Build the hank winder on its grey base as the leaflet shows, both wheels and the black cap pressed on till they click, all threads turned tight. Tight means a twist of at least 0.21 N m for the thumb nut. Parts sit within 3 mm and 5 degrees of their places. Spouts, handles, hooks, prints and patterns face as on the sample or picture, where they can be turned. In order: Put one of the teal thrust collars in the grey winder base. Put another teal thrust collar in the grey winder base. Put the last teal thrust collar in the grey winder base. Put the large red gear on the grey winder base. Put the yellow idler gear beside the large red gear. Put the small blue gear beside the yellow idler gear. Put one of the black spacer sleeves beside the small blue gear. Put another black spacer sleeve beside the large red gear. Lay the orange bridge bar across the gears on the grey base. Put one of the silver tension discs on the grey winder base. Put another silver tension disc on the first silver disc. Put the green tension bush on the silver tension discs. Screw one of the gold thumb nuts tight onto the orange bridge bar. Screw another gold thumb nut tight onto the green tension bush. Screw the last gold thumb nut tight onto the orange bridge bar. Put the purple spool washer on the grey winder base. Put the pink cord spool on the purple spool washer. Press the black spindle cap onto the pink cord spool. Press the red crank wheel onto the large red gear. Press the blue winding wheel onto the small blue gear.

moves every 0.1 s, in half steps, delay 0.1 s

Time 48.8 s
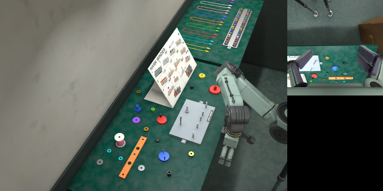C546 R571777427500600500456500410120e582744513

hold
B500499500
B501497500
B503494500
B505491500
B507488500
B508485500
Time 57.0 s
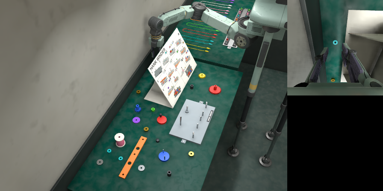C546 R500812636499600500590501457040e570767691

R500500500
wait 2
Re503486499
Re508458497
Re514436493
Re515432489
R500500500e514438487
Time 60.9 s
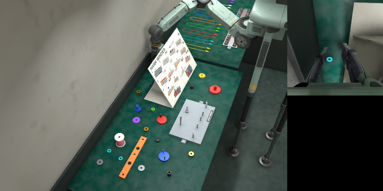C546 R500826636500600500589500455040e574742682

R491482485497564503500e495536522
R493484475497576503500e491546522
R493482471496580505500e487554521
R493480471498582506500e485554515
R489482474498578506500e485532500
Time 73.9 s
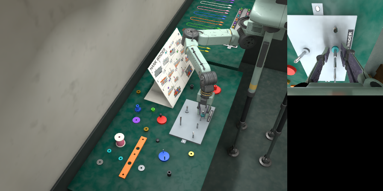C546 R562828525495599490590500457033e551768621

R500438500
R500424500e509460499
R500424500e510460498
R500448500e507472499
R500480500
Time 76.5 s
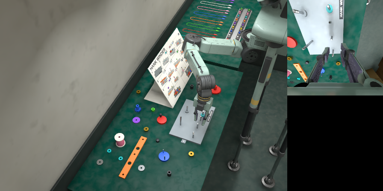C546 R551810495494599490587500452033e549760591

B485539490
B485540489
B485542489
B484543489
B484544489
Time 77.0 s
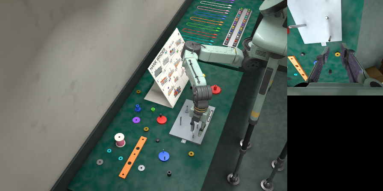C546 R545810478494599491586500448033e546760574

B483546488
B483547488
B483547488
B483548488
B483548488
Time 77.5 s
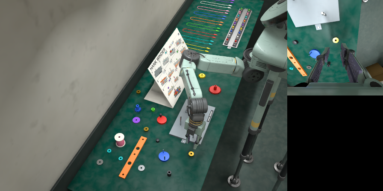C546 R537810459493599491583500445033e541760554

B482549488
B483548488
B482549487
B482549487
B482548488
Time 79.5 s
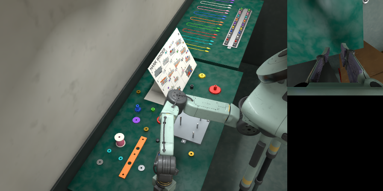C546 R497810389492599492573500432033e517760482

B488532492
B489530492
B489528492
B491526493
B491523494
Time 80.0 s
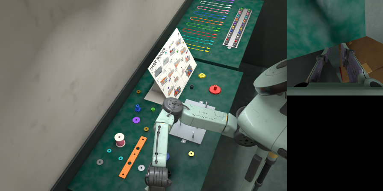C546 R489810378492599492571500430033e512760471

B492521495
B493519495
B494517496
B494515496
B495513497
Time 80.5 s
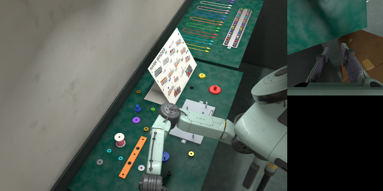C546 R484810371492599492570500429033e509760464

B496510497
B498508498
B498505499
hold
hold
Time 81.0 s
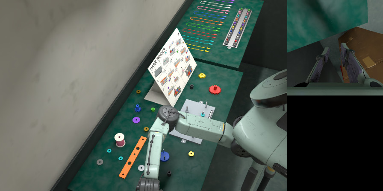C546 R482810369492599493569500428033e507760461

hold
hold
hold
hold
R494502519
R487504540500502500500
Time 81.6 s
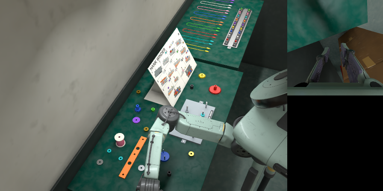C546 R482810370492599493570500428033e508760462

R479506565501510498500
R474510582501518498507e517502562
R467512597503526497500e524500571
R465512607503532497500e528502573
R464512611502534496500e530506572
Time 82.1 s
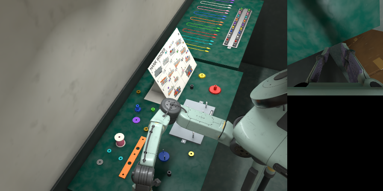C546 R476812389492600495558500419040e513761478

R463514612502534496500e533506571
R462514614502534496500e533508564
R464514611503532497500e534508558
R463514612503532497500e534508554
R464514609502532496500e532504546
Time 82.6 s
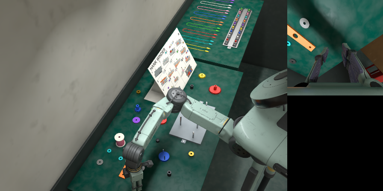C546 R466816418494600498532500405040e521764495

R463514612502534496500
R464516611502534496500
R463516612502534496500
R463518612500534496500e526508531
R464520611500534496500e522506525
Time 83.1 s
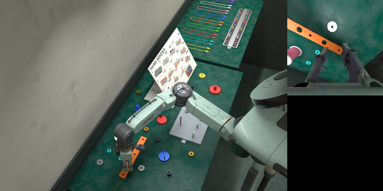C546 R457820447498600500502500400040e529767505

R465522602502532496500e516510518
R474528576501522498500e508516512
R486532542502512501500
R496526514502506501500
R499518502
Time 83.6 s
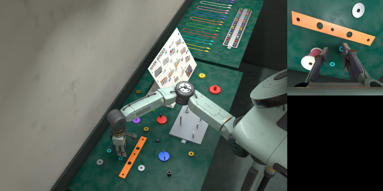C546 R451826466500600500481500402040e531770508

hold
hold
hold
R490496502
R480492507500496500500
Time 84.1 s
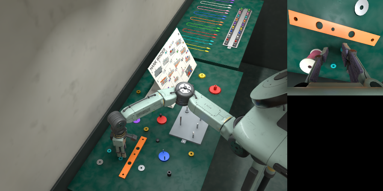C546 R450828467500600500481500402040e531771508

R467488510500476500500
R459484511500454500500
R449484513500434500500e471498466
R444486515500424500500e464494456
R444492515500418500500
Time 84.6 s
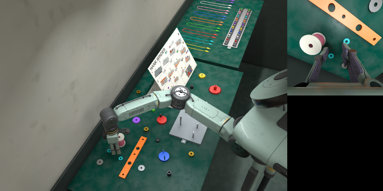C546 R439824470500600500524499403040e523770500

R449502513501422503500
R468516508501442503500
R488524503501466503500
R499522502500484500500
R500512500
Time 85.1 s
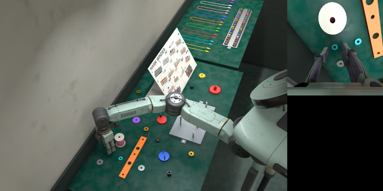C546 R432827472500600499563500422040e519774494

hold
hold
hold
R499514502
R497528501502502501489
R497530501e500506500
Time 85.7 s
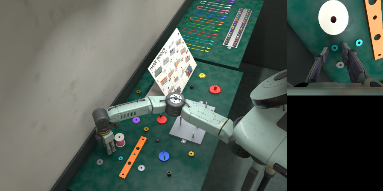C546 R431830472500600500563500422040e519775494

R498520499500500500500
hold
hold
hold
R500500500500500500471
hold
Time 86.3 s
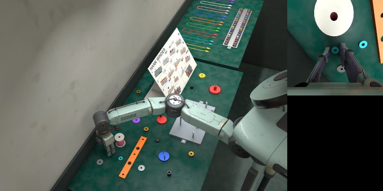C546 R431833472500600500563500422029e519776494

R500502500
hold
hold
hold
hold
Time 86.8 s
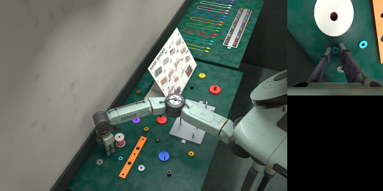C546 R431833472500600500563500422020e519776494

hold
hold
hold
R506486501
R517472501
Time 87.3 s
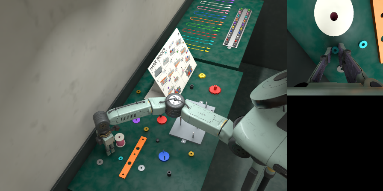C546 R431833472500600500563500422019e519775495

R543468505500496500500
R575476508500494500500
R596480509498492499500e571484578
R607480509498490499500e580486578
R613480509499488497500e581486569
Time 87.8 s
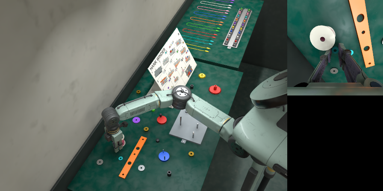C546 R448826473499600500567501425019e534771511

R613484511499488497500e583490561
R612486513499490497500e585492556
R613484516499490497500e585492549
R611484519499488497500e590494545
R614486523499488497500e596496541
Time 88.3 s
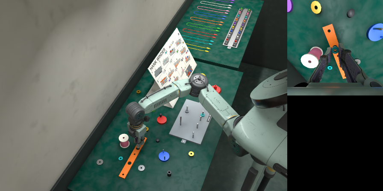C546 R476822476499600500574501432019e556769525

R613486526499488497500e598498535
R611486530499490497500e604502531
R609486536501490498500e607502524
R607488539501488498500e611510519
R607488544499488497500e619510512
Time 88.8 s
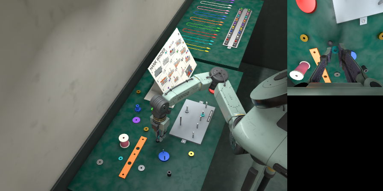C546 R505819484499600500580501440019e584770533

R602488546499490497500e620508503
R601488549499490497500e630486490
R600488551501488498500e630484480
R603490555501488498500e634494470
R598492555498488499500e629492457
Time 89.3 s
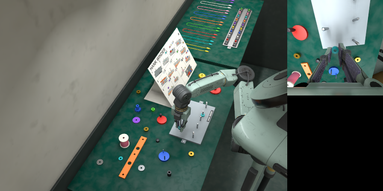C546 R532816496499600500586501448019e618769529

R598494557498490499500e629496448
R593496553501490498500e613496444
R568510535501492498500e584488451
R538522518e548490468
R515524506501498498500
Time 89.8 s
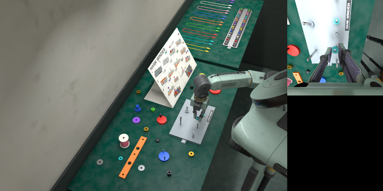C546 R554816508499600499590500456019e644768517

R503516503
hold
R500502500
hold
hold
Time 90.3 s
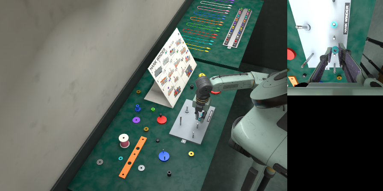C546 R555819509500600500590500456019e644769517

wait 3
R500486500
R497472497
R487472479
R478484465500498500500
R482508471
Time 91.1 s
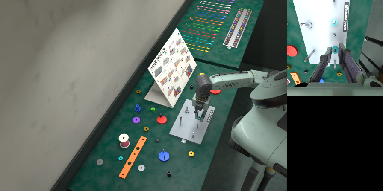C546 R552814505500600500590500457019e641766518

R493526486e493506506
R499528497e502508501
R500518500
hold
hold
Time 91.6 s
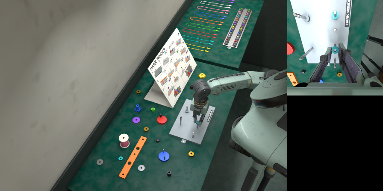C546 R551819503500600500590500457019e640767519

hold
R500502500
R500506500
R500512500
R500518500
R500526500
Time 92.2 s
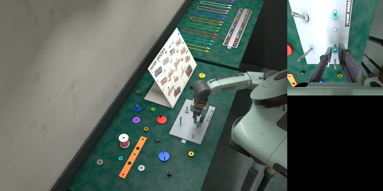C546 R551821503500600500590500457019e640768520

R500530500
R500534500
R500534500
R500524500
R500514500e498500499
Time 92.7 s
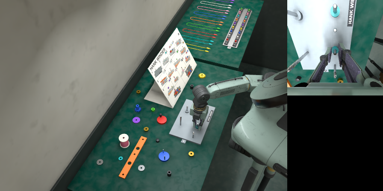C546 R551829503500600500590500457019e640773520

R500506500
hold
R500500500
hold
R500500500500498500514
hold
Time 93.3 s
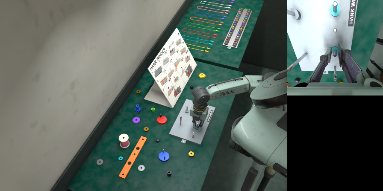C546 R551830503500600500590500457019e640772520

hold
hold
hold
hold
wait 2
R500482500
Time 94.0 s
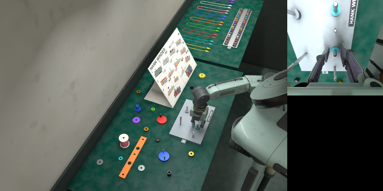C546 R551830503500600500591500458033e640772520

R498460499
R485440494500490500500
R469436487500480500500e456464516
R439448474500472500500e424460531
R412464462500466500507e389466542
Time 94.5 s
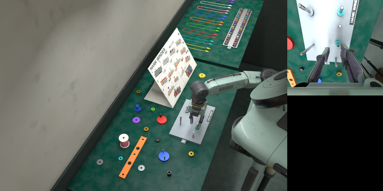C546 R545817500500600500595500469033e632765523

R395482455500462500500e368478544
R393490456500462500500e364482533
R393496454499464502500e367486521
R395500455499464502500e371494512
R395504455499464502500e372502504
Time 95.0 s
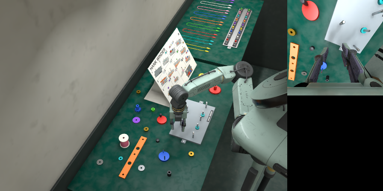C546 R518814489500600500600500501040e597760531

R393506456499464502500e374502494
R393508456499464502500e377508487
R396508458501464503500e385508479
R395512455501462503500e386510471
R394514457501464503500e393512465
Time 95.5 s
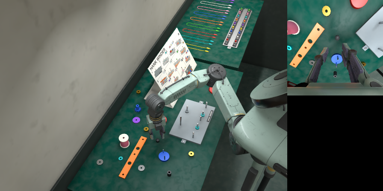C546 R490816477500600500594500534041e565762527

R396514458499464502500e396512458
R394514457499464502500e400516453
R394516457499464502500e406520449
R394520457501464503500e408518441
R394522457501464503500e414520437
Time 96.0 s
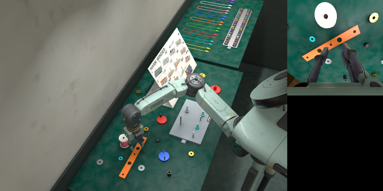C546 R463820466501600500578500562040e539765514

R402526460501466503500e420520433
R427532471499474502500
R462536488499486502500
R486528498499494502500
R496518500
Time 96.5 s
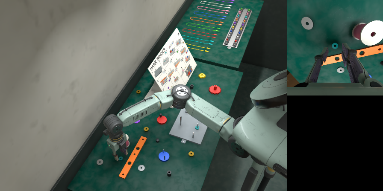C546 R447827459501600499565500576040e526771503

R499508502
hold
hold
hold
R499516502
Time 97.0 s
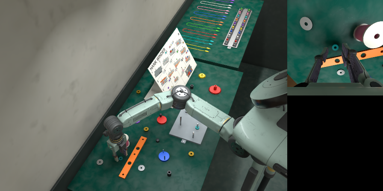C546 R447828459500600500565500576041e526771503

R499530502502500501489
R499530502
R500518500
hold
hold
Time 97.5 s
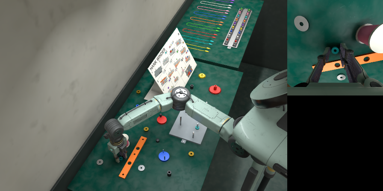C546 R447833460500600500565500576030e526774504

hold
R500500500500500500471
hold
hold
hold
hold
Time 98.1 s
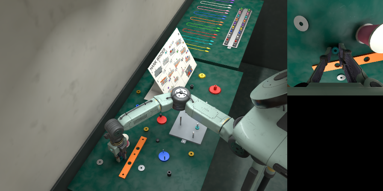C546 R447833460500600500565500576020e526774504

hold
hold
hold
hold
hold
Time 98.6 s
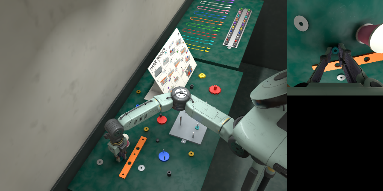C546 R447833460500600500565500576019e526774504

R506486502
R515472506500502500500e511478509
R540470513500510500500e531476529
R568476518498518499500e553484549
R590482523498526499500e567482557
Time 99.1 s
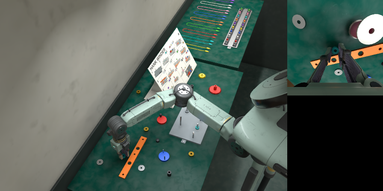C546 R455828462499600500570500572019e532770509

R600482525499530497500
R606482528501532498500
R606482528499534497500e586486552
R606484532499534497500e593484548
R605484534499534497500e596480541
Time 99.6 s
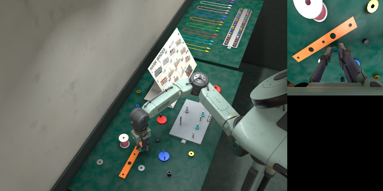C546 R482823469499600500587501549019e554766524

R604486538501534498500e600484536
R601486539501534498500e604488531
R599486544499532497500e609488525
R599486549499532497500
R597486552499534497500
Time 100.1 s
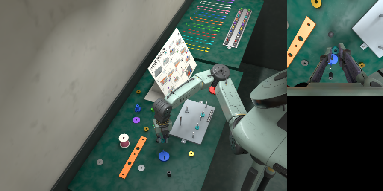C546 R508820480499600500598501522019e583763531

R592488554501534498500e619502505
R590488558501532498500e623500496
R591488563500534500500e628500485
R589488566498534499500e628504476
R584490568499532497500e617506470
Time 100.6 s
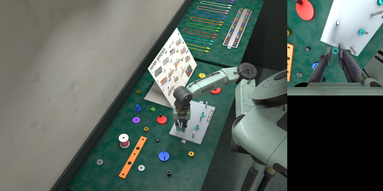C546 R531816495499600500600501492019e615764529

R585492571501534498500
R583492570501534498500
R584494573501534498500e598514453
R578496568501530498500e586508452
R558510547501522498500
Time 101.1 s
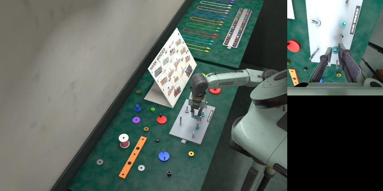C546 R553815513500600500593500463019e643767518

R531522524501514498500
R509524508
R501516503
R500508500
hold
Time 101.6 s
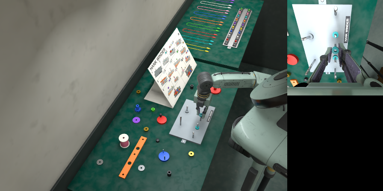C546 R557819516500600500590500457019e647770515

R500500500
hold
R500500500
R500504500
R500506500
R500512500
R500516500
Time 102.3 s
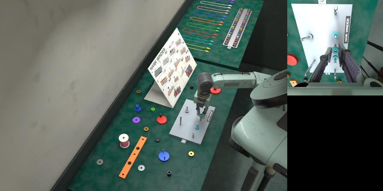C546 R557820517500600500590500457019e647771515

R500524500
R500530500
R500534500e507512499
R500534500
R500526500
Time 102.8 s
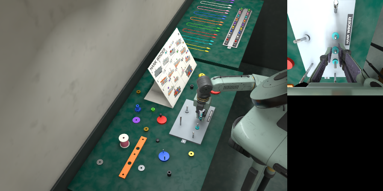C546 R557827516500600500590500457019e647774516

R500516500
hold
hold
hold
R500500500500500500514
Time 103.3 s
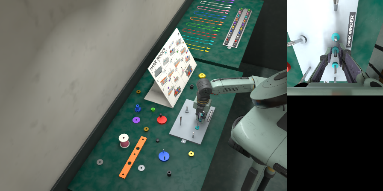C546 R557830516500600500590500457019e647776516

hold
hold
hold
hold
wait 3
R500482500
